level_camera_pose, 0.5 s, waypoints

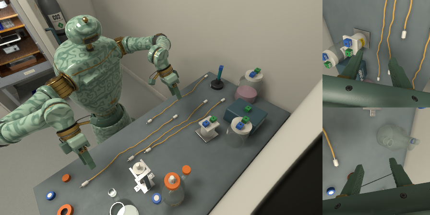R -298 550 245, 27 86 -44, 72 -48 -50, 52. L 39 550 583, 36 91 -21, -39 35 85, 52. Base. Camera 772, -5 74 67, 100 6 0
R425638311527586456572452450052 L510638396536591479461535585052 B500500500

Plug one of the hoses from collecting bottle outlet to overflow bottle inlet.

R408666310470582451569483429052 L510665401545589507455516588052
